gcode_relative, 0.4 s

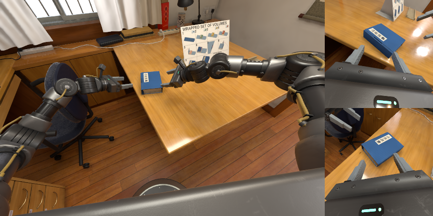R 666 -99 127, 58 61 -54, 81 -49 32, 80. L 706 132 96, 56 -72 -41, -79 -61 0, 80. Base. Camera 125 -9 542, 62 -8 -78, -13 -99 0

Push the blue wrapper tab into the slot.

T1 G91 G1 X-11.6 Y-13.4 Z10.4
T2 G91 G1 X-10.7 Y5.7 Z15.8
